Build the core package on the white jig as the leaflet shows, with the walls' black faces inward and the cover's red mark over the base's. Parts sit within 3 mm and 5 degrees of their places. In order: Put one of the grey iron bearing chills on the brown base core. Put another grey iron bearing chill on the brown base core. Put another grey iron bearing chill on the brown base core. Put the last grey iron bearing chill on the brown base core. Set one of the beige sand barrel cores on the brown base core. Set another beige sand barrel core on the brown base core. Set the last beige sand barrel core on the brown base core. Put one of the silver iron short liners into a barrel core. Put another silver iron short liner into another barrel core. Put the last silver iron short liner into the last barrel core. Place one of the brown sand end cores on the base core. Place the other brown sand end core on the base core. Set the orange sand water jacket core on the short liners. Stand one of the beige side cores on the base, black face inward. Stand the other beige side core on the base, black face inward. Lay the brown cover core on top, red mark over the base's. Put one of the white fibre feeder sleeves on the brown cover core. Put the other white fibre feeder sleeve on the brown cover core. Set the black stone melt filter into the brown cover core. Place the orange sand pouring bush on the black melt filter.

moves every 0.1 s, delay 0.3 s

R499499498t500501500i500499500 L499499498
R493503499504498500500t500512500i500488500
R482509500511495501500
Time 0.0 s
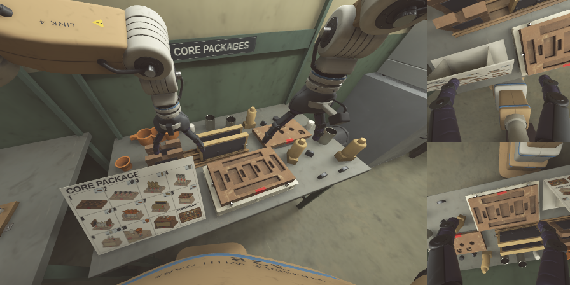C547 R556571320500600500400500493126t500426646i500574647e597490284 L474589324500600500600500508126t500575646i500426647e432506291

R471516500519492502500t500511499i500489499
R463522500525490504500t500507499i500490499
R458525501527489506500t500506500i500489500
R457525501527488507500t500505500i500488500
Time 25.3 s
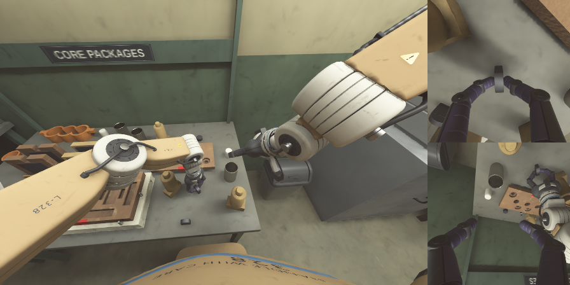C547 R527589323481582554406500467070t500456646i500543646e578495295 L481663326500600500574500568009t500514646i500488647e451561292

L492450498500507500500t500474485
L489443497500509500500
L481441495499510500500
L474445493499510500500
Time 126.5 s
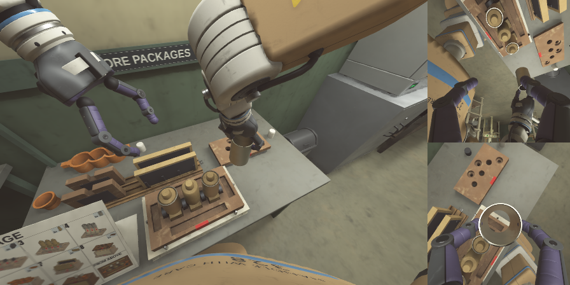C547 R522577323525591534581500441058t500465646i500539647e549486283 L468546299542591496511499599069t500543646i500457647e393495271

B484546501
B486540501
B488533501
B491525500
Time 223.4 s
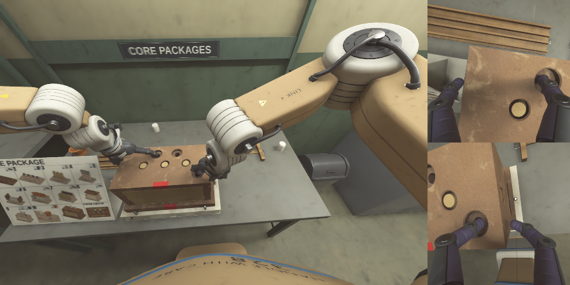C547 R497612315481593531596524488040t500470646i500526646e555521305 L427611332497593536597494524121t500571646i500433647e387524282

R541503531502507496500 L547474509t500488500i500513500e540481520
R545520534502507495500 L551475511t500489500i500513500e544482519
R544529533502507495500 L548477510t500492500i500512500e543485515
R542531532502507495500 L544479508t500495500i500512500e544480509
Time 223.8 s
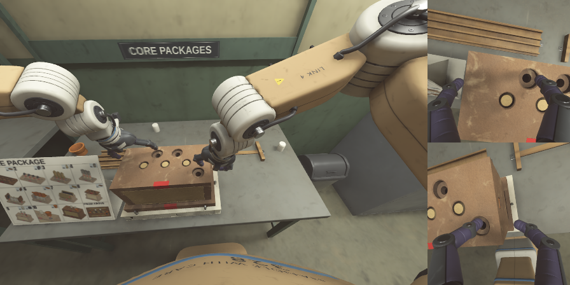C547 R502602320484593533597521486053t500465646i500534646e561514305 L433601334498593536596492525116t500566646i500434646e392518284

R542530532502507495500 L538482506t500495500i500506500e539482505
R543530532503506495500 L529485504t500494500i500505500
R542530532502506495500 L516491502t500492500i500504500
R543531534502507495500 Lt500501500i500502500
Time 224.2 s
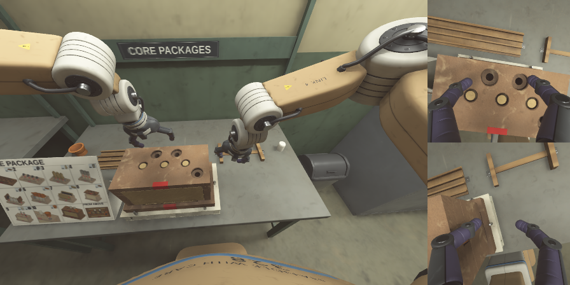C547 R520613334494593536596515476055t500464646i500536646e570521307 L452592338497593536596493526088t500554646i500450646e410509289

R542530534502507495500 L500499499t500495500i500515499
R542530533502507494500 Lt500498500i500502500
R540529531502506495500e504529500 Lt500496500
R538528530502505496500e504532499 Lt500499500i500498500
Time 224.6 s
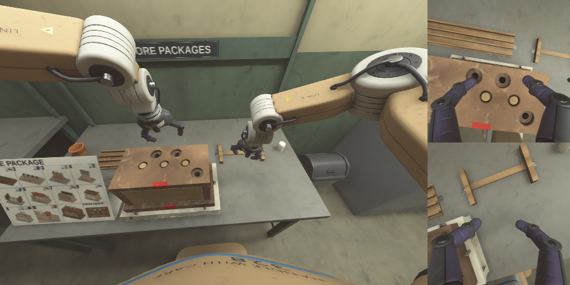C547 R538626348504593537594509468056t500464646i500536646e576530308 L460588339497593536596493525076t500548646i500455646e417506290

R533524526502505496500e500531498 Lt500498500i500497500
R525517519
R513509510501501499500
hold
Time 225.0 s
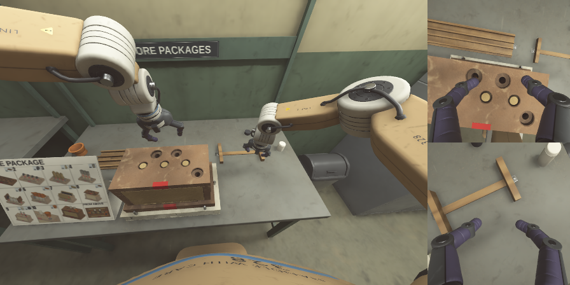C547 R554638360514592538592503460056t500464646i500536646e579542309 L460588339498593536596493525070t500545646i500459646e417506290

hold
hold
hold
hold
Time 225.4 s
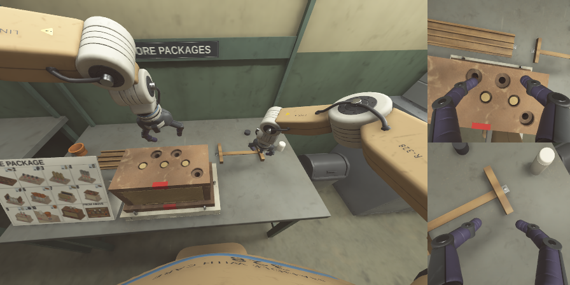C547 R563645367518591538590500457056t500464646i500536646e579548308 L460588339498593536596493525070t500544646i500457646e417506290

L500499499
R499498498
hold
L499499499
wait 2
B501497500
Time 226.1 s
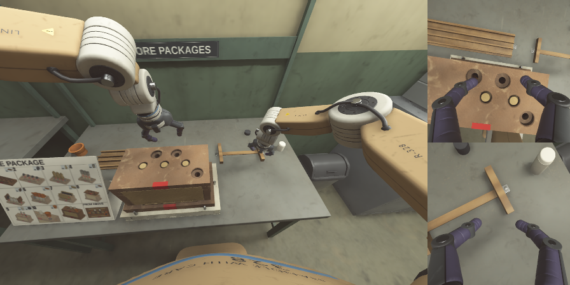C547 R563645367518591538590500457056t500464646i500536646e579547308 L460588339498593536596493525070t500544646i500457646e417506290

L500499498 B506487500
B512474500
B518462500
B522453499
B524447499
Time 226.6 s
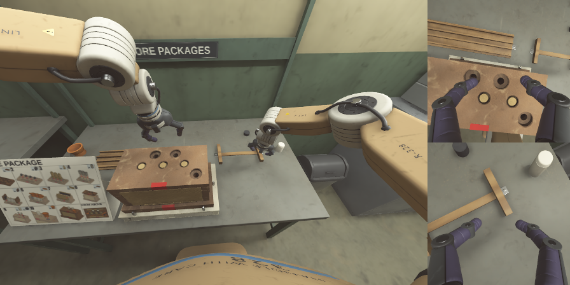C547 R563644368519590538590500457056t500464646i500536646e579548308 L461589340498593536596492525070t500544646i500457646e418507290

B525445500
B525447500
B522454499
B517463499
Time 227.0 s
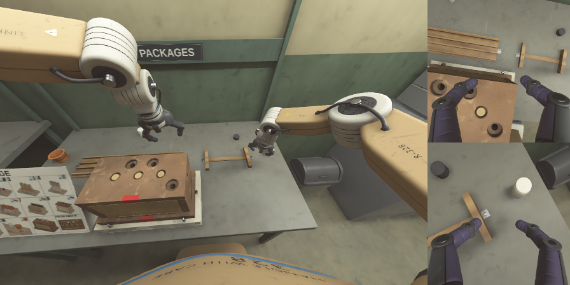C547 R563645367518591538590500457056t500464646i500536646e576548306 L460589340498593536596493525070t500544646i500457646e415507288

B511476500
hold
hold
hold
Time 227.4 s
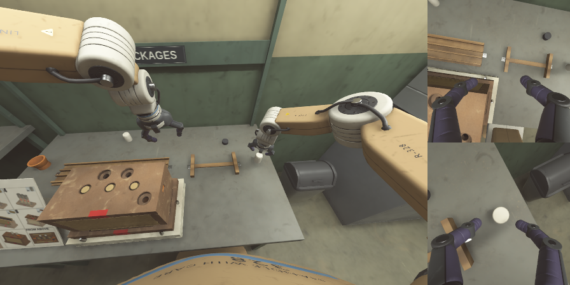C547 R562645367518591538590500457056t500464646i500536646e576547306 L460589339497593536596493525070t500544646i500457646e414506288

hold
R503500500500501500500
L502499500
hold
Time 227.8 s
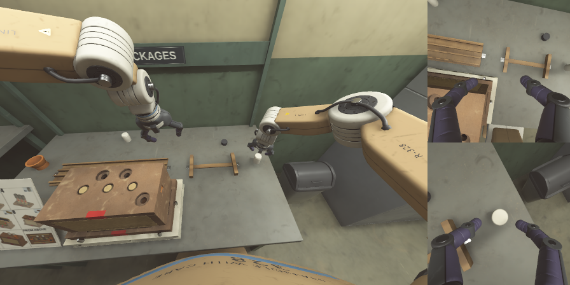C547 R563645367518591538590500457056t500464646i500536646e579547308 L460588339498593536596492525070t500544646i500457646e417506290

hold
R500510499 L487499497496500499500
R500522500 L475499496491500499500
R500527501e489529495 L463499495487501499500
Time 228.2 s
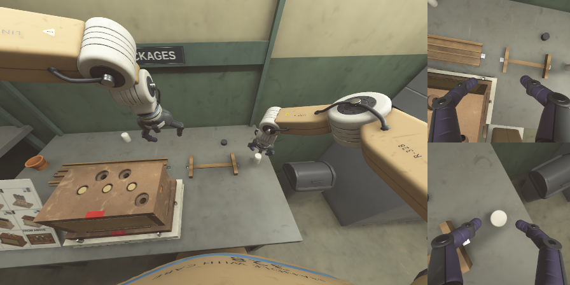C547 R562645367518591538590500456056t500464646i500536646e578547308 L460589339498593536596493525070t500544646i500457646e417506290

R501524502t500505500i500495500 L455499494485501499500e482499494
R502519502 L451499493483501499500
R501512501501499500500t500505500 L454498493484500499500
R501507499t500505500i500495500 L460498494487500499500
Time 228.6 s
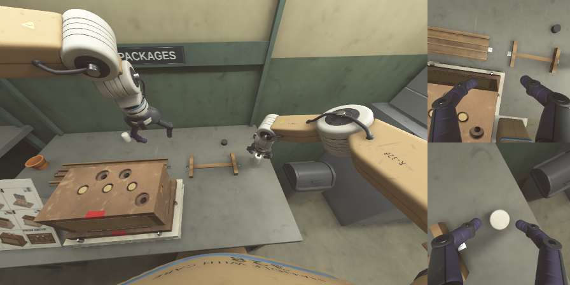C547 R563654368519591538590500456055t500464646i500536646e576554307 L449589338499597522597495525070t500544646i500457646e411507289

R501502499t500505500i500495500 L469499495492500500500
Rt500505500 L483499496
Rt500505500i500496500 L494499497499500501500
Rt500505500i500496500
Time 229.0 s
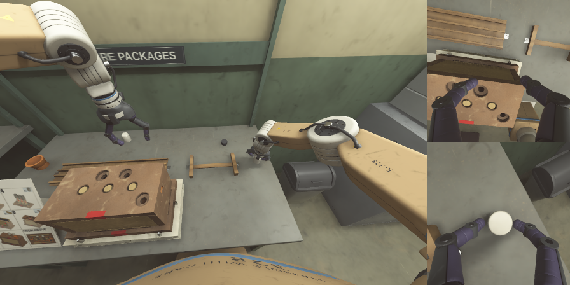C547 R563660369518591538590500457043t500470646i500530646e573560306 L431589336501600502597498526070t500544646i500457646e406507286

Rt500505498i500492498
Rt500516494i500475491
R501497498t500526488i500461481 L500499499500500500500
R500490498t500529487i500458479e504499500
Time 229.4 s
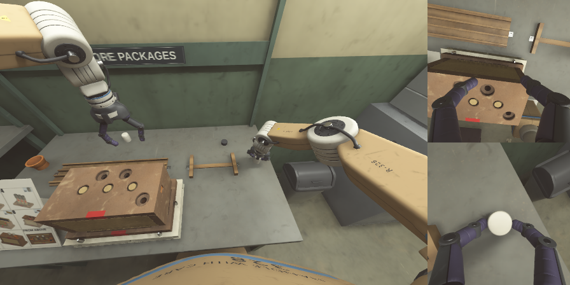C547 R563660369518590538590500457036t500475647i500528647e573561306 L428589335500600500597500525070t500544646i500457646e405507286

R499482497500498500500t500529487
R493473494500494500500
R485464491500489500500
R473460485499486500500
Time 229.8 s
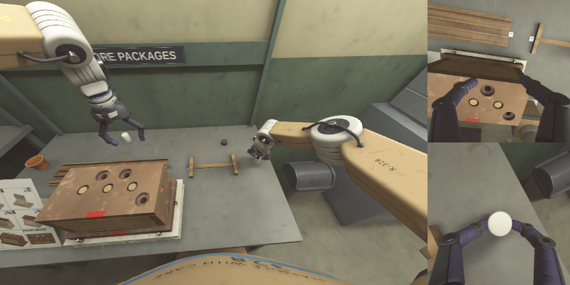C547 R564658369519590539590500457032t500477645i500525646e574560306 L428589335500600500597500525070t500544646i500457646e405507286

R462460480499483500500
R455462477500482500500
R452463475500482500500
R451465475499482500500
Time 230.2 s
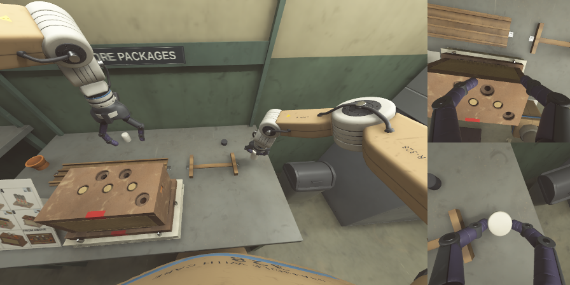C547 R555643365512590541596500472032t500477645i500525646e581550307 L428589335500600500597500525070t500544646i500457646e405507286

R451465475499481500500
R451465475499481500500
R450465475499482500500
R451466475499482500500
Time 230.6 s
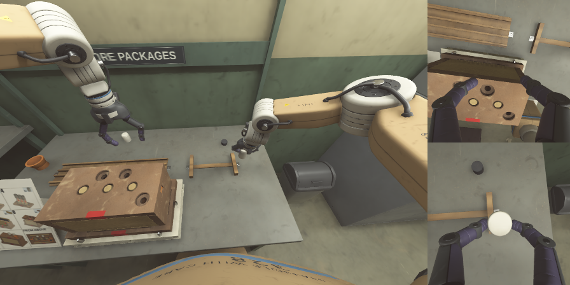C547 R537630357502590543600500495032t500477645i500525646e579539309 L428589335500600500597500525070t500544646i500457646e405507286

R451465475500481500500
R453466476500482500500
R452466476500482500500
R452465476500482500500
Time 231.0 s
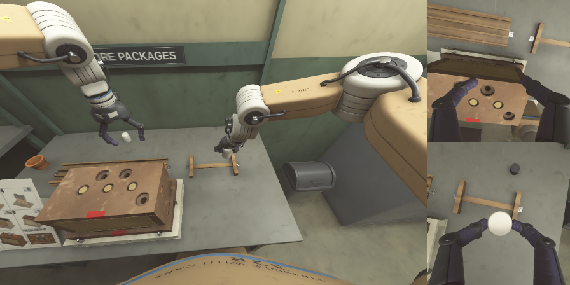C547 R514615346489590541597500525032t500477645i500525646e570530309 L428589335500600500597500525070t500544646i500457646e405507286

R453465476499482500500
R454466476499482500500
R455468477500483500500e472479485
R462473481500487501500e475482485
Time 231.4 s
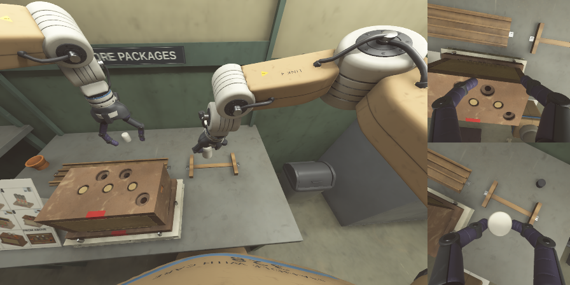C547 R493601336479590537587499550032t500477645i500525646e559521306 L428589335500600500597500525070t500544646i500457646e405507286

R470477484500490501500 L502498498
R484487490 L502498498
R496495496
hold
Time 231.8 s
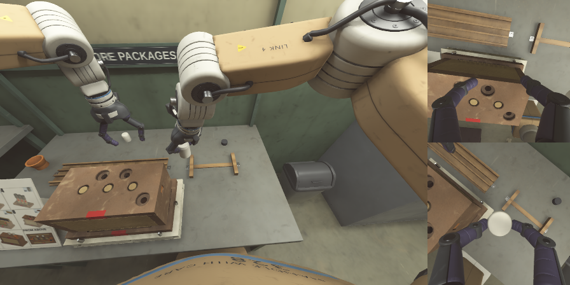C547 R475589328472591531574499567032t500477645i500525646e548513300 L428589336500600500597500525070t500544646i500457646e406507287

hold
hold
hold
R502498499
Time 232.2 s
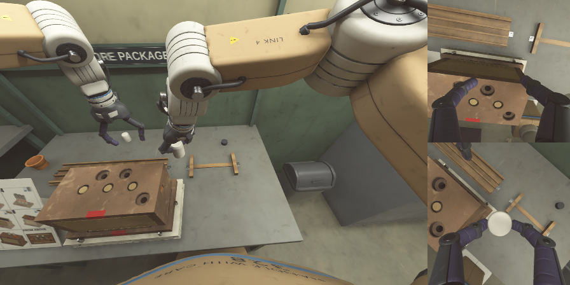C547 R472587327471591531572500569032t500477645i500525646e545511298 L428589335500600500597500525070t500544646i500457646e406507287

R504499499 L502498498
hold
hold
L502499499
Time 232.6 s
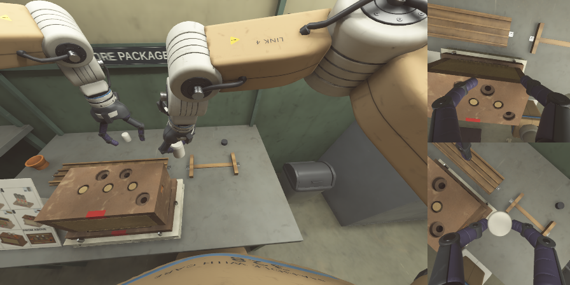C547 R472587327471591531572500569032t500477645i500525646e545511299 L428589335500600500597500525070t500544646i500457646e406507287

hold
hold
B499504496
B497510491
B494516486
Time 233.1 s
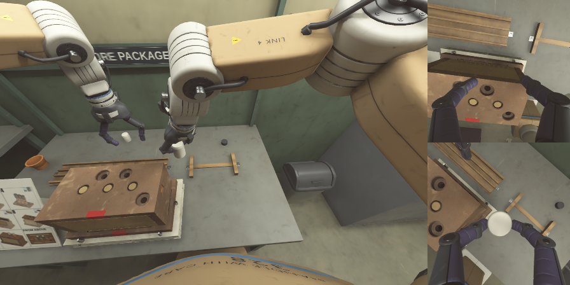C547 R473587327471591531572500569032t500477645i500525646e545511299 L429589336500600500597500525070t500544646i500457646e406507287

R499498498 B492522481
B490529475
B489535470
B487540466
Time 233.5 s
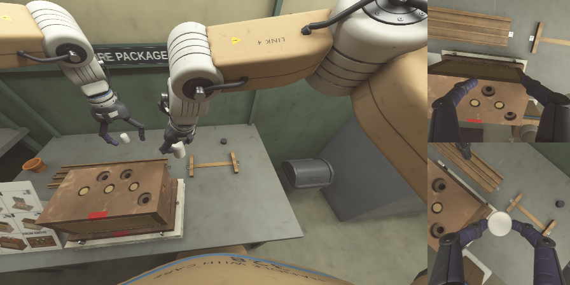C547 R472587326471591531572500569032t500477645i500525646e545511299 L428589335500600500597500525070t500544646i500457646e406507286

B486545462
B484549458
B483553454
B482556451
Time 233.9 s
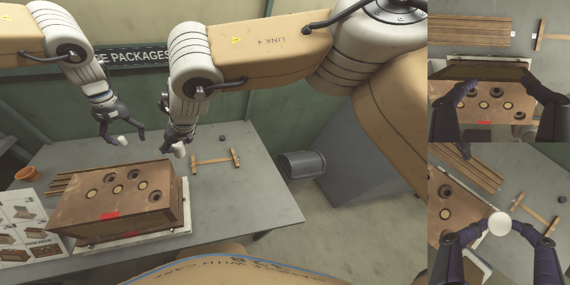C547 R473587327471591531572500569032t500477645i500525646e546511300 L428589335500600500597500525070t500544646i500457646e407507286

B482558451
B482561449
B481562447
L499499498 B481561448
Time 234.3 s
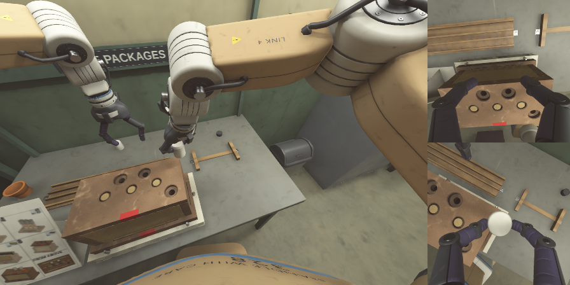C547 R473587327471591531572500569032t500477645i500525646e547511301 L428589336500600500597500525070t500544646i500457646e407507286

B482560449
B482558450
B482558450
B483555453
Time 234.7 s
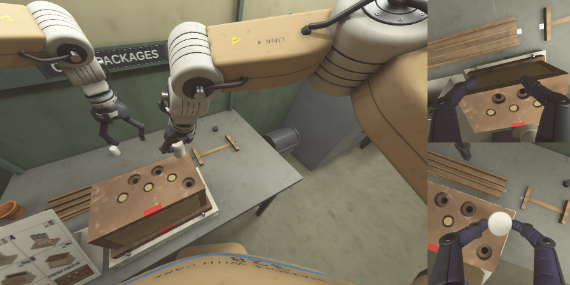C547 R473587327471591531572500569032t500477645i500525646e547511301 L428589336500600500597499525070t500544646i500457646e408507287

B484553455
B485547460
B486543464
B488538467
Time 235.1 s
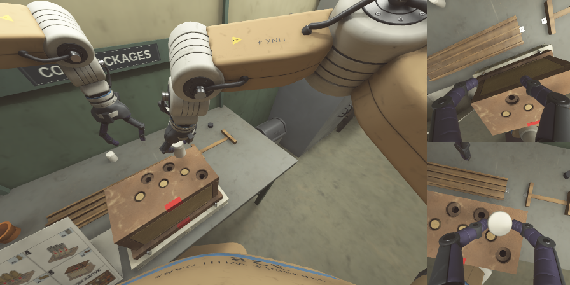C547 R473587327471591531572500569032t500477645i500525646e547511301 L428589336500600500597500525070t500544646i500457646e408507287

B490532472
B491527477
B493521482
B495514488
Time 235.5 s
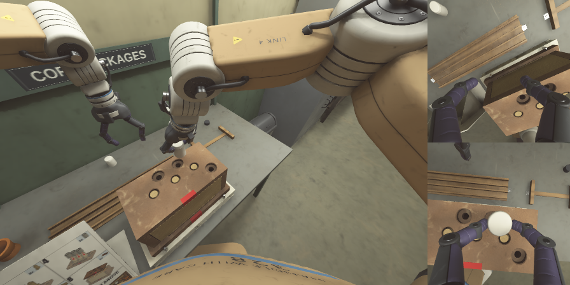C547 R473587327471591531572500569032t500477645i500525646e547511300 L429589336500600500597500525070t500544646i500457646e408507287

B497507494
hold
hold
hold
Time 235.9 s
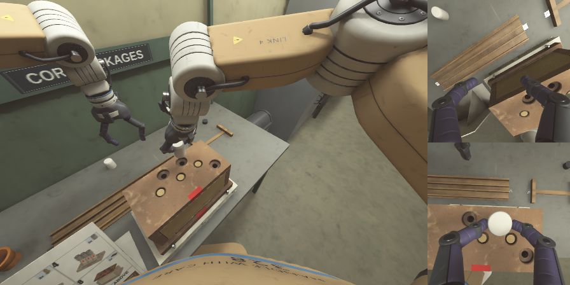C547 R473587327471591531572500569032t500477645i500525646e547511299 L429589336500600500597500525070t500544646i500457646e407507287

hold
hold
hold
Rt500528488i500458479
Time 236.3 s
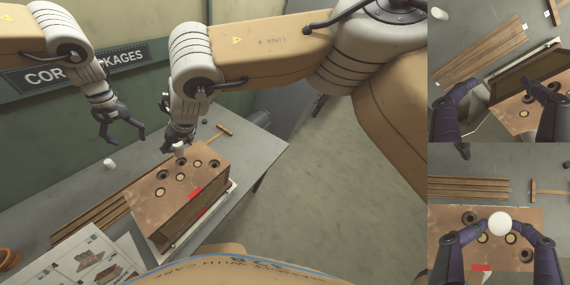C547 R473587327471591531572500569032t500477645i500525646e545511299 L428589335500600500597500525070t500544646i500457646e406507287

hold
hold
hold
R500510498
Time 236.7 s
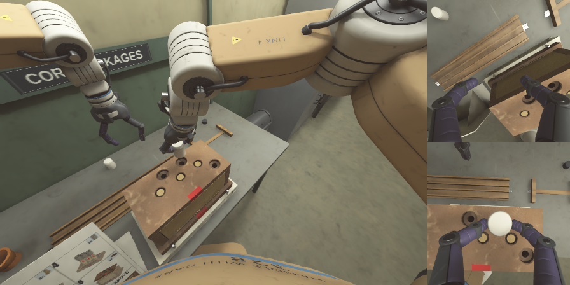C547 R473587327471591531572500569032t500477645i500525646e545511299 L428589335500600500597500525070t500544646i500457646e406507287

R499521498
R499525499501500501500
R500522499
R500517498
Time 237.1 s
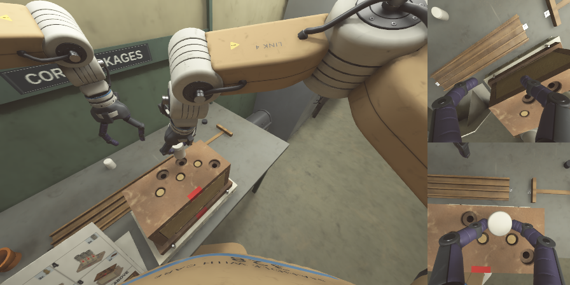C547 R472590327471591531572500569032t500477645i500525646e545512299 L428589335500600500597500525070t500544646i500457646e406507287

R501512498
R501508499
R501508499
hold
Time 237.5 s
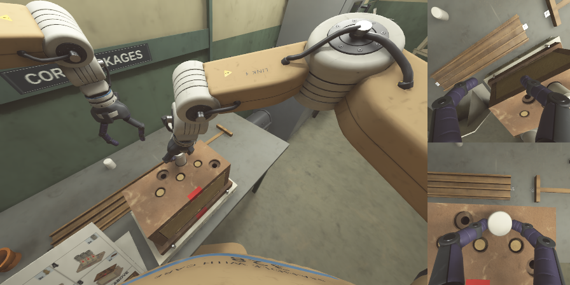C547 R472599327470590531572500569032t500477645i500525646e544518301 L428589335500600500597500525070t500544646i500457646e406507286

hold
R502499499
hold
hold
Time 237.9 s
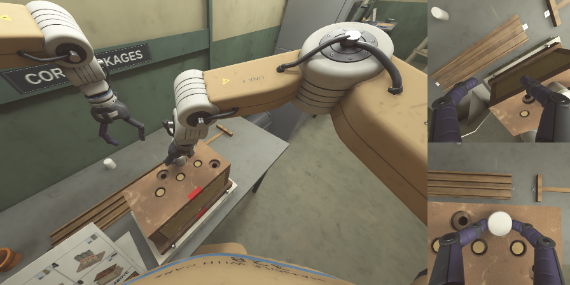C547 R472602327470590531572500569032t500477645i500525646e543520301 L428589335500600500597500525070t500544646i500457646e406507287

Re498496498
Re496490495
Rt500519493i500471488 L497501498501499500500t500495500i500505500
R501500499t500505499i500493499 L486507496502496501500
Rt500498500i500501500 L472516494504492501500t500495500i500505500
Rt500497500i500503500 L459524492505489502500t500498500i500503500
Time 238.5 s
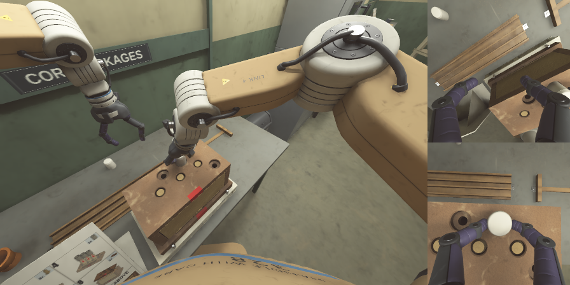C547 R472602327470590531572500569032t500477645i500525646e543518300 L428589335500600500597500525070t500544646i500457646e406507287

Rt500493500i500506500 L451528491506487503500t500492499i500512498
Rt500492500i500507500 L448530491507485504500t500498500i500503500
Rt500494500i500505500 L446531490508485504500i500500501
Ri500502501 L446532490507485504500i500496501
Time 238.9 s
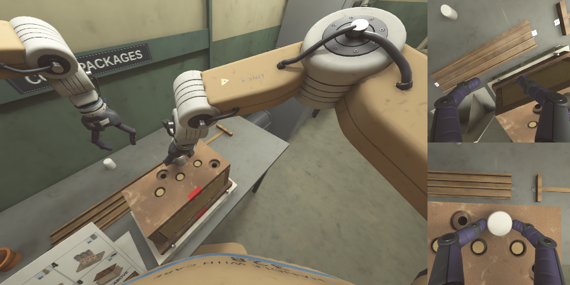C547 R471602327470590531572500569037t500474645i500528646e542517300 L417595334499600505594500535060t500538646i500462646e395511283

R502494498 L447531490507485504500
R502480498 L446532491507485505500e477530484
R501464497t500500501 L446531491506485506500i500499500e480532484
R501450498 L445531490506485506500e484529485
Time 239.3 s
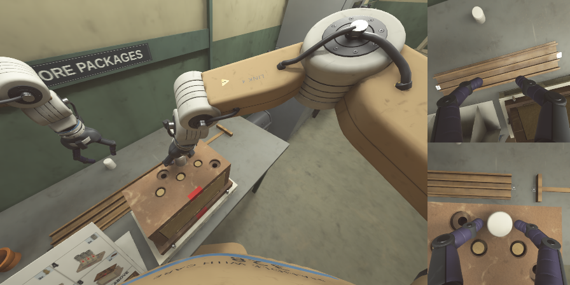C547 R472602327470590531572500569050t500467645i500533646e543517300 L395609331492599513584500554054t500536646i500465647e381519275

R501441499 L446531491506485507500e488528487
R502435499 L446531491506485507500
R502433499 L445532491505485507500
R502436499 L447530492505486507500
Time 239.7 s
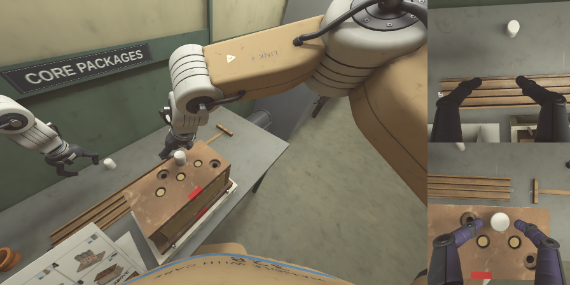C547 R472589326470590532572500569050t500466646i500533647e545510298 L371623328482597518570500571056t500536646i500464647e372531268

R501439499e493467469 L451529493504487507500
R501450498 L460523494504490505500
R502462498 L471516495503494504500
R502480498 L486507498
